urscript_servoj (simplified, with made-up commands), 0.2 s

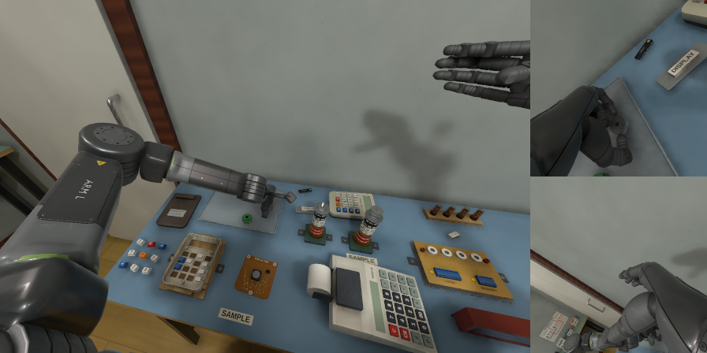R joints 67 42 -18 106 -79 58 -103, 461 -113 505, -20 98 -3, 98 19 -1, 96, tips 15 -12 123, 21 106 124, 4 106 125, -13 107 122, -28 104 102. L joints 98 40 -123 100 44 -51 91, 545 199 6, 0 0 -100, -100 -9 0, 22, tips 16 -21 106, 17 -72 108, 6 -43 74, -10 -40 66, -21 -39 60. Torso joints 270. Camera 103 31 568, 70 28 -65, 36 -93 -2
right: servoj([1.1630, 0.7351, -0.3195, 1.8571, -1.3758, 1.0206, -1.8006])
right: rq_move(0)
right: set_thumb([0.015, -0.012, 0.123])
right: set_index([0.021, 0.106, 0.124])
right: set_middle([0.004, 0.106, 0.125])
right: set_ring([-0.013, 0.107, 0.122])
right: set_little([-0.028, 0.104, 0.102])
left: servoj([1.7038, 0.6937, -2.1507, 1.7405, 0.7624, -0.8880, 1.5893])
left: rq_move(197)
left: set_thumb([0.016, -0.021, 0.106])
left: set_index([0.017, -0.072, 0.108])
left: set_middle([0.006, -0.043, 0.074])
left: set_ring([-0.010, -0.040, 0.066])
left: set_little([-0.021, -0.039, 0.060])
set_torso([0.270])

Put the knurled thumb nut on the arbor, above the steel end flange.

left: servoj([1.7040, 0.6939, -2.1506, 1.7415, 0.7625, -0.8881, 1.5895])
left: rq_move(214)
left: set_thumb([0.017, -0.027, 0.106])
left: set_index([0.017, -0.066, 0.108])
left: set_ring([-0.010, -0.040, 0.065])
